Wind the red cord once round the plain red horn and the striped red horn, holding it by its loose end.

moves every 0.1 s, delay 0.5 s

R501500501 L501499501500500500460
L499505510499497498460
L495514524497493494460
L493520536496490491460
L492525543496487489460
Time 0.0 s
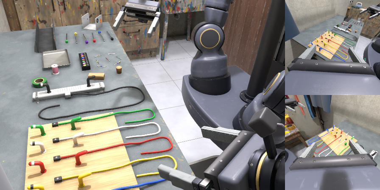C535 R494581457465541416407496536110e583518510 L521583332434538565569497572110e599523350

L492528544496486488460
L492529543495486488460
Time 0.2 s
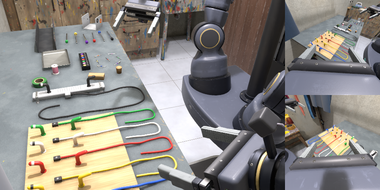C535 R494581457465542416407496536110e583518510 L521584333434539564568496573109e599522351

L489527538495487488464
L485526535495487488500
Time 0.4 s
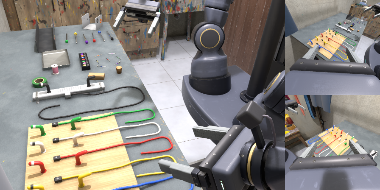C535 R494581457465542416407496536110e583518510 L519589340432545558563494578080e603520355

R500499500 L479526531495487488500
L476525527495487489500
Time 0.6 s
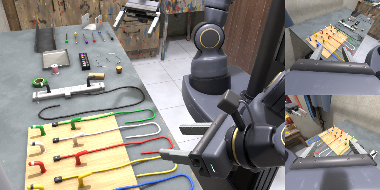C535 R494581457465542416407496536110e583518510 L517595350431553550554491584051e607518360

L476522525496488490500
L482519523497490492500
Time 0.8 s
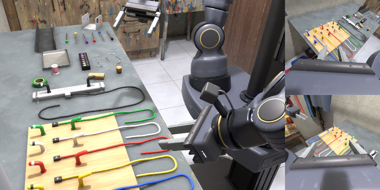C535 R494581457465542416407496536110e583518510 L514601358432560541544490589022e609517363

L486519522497492494500
L489520521498492494500
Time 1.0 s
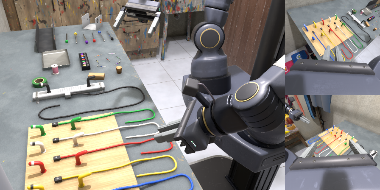C535 R494581457465541416407496536110e583518510 L510607365434568533535489593015e607518362

L492522522498492494500
L495525524497492493500
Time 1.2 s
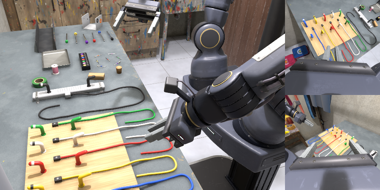C535 R494581457465542416407496536110e583518510 L505612370437573525526490596015e602518360

L498528525497492493500
L502534527497491492500
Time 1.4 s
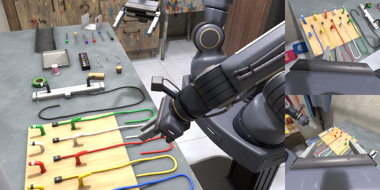C535 R494581457465542416407496536110e583518510 L502616375439577520520491598015e595518360

L508541527496489491500
L513542523496489491500
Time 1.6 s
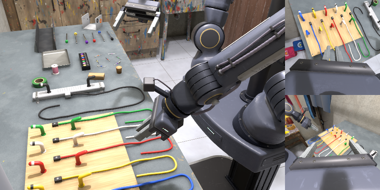C535 R494581457465542416407496537110e583518510 L499621380442580515514491599015e587517365

L517541518496489492500
L516534511498492494500
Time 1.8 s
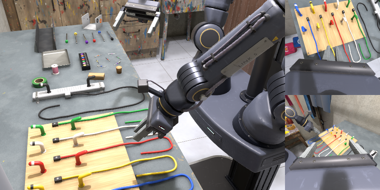C535 R494581457465542416407496537110e583518510 L499627385445583510508493599015e579517373

L512525507499495496500e480512515
L507514502e489507503
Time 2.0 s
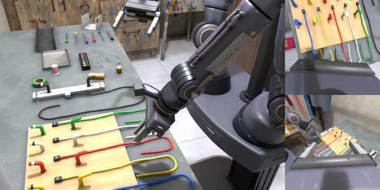C535 R494581457465542416407496537110e583518510 L500635391450587504499495600015e570518386

L503504500499500499500e497502500
Le500500499
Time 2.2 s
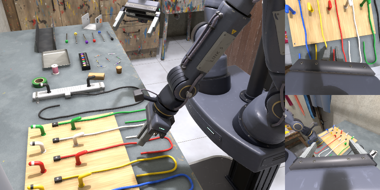C535 R494581457465542416407496536110e583518510 L503644395456590497491498600015e563521398

hold
hold
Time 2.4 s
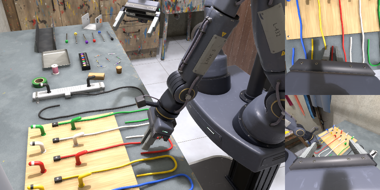C535 R494581457465541416407496536110e583518510 L506650396459591495487499599015e558524402

hold
hold
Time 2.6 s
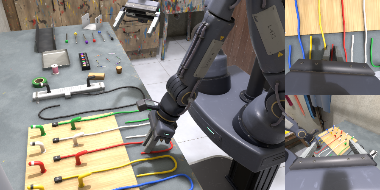C535 R494581457465541416407496536110e583518510 L506651396460591494486500599015e557525402

hold
L501499499
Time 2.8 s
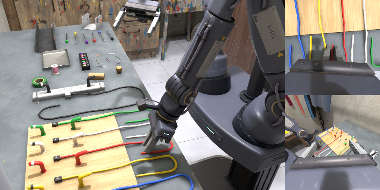C535 R494581457465541416407496536110e583518510 L506651397460591494487501599015e557524402

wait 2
L501499500
L501500500
L501503501
L500505501
L500505500
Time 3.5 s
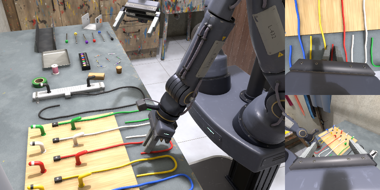C535 R494581457465541416407496536110e583518510 L506651396460591494487501599015e557524401

L500505500501499500500
L500505500
L500504500
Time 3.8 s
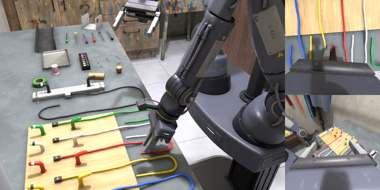C535 R494581457465541416407496536110e583518510 L506652397460591494487500599015e557525401

L501504500
L501505500e493504492
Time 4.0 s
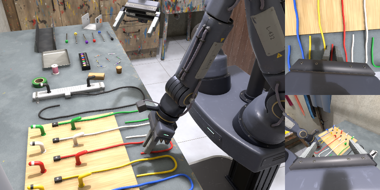C535 R494581457465541416407496536110e583518510 L506653397460591494487500599015e555525400

L501505500e493504491
L501505499e493504492
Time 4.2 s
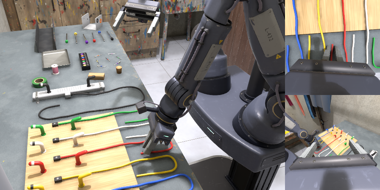C535 R494581457465541416407496536110e583518510 L506654397460592495486500599015e554526399

L501505500e493505492
L501499500e501500501
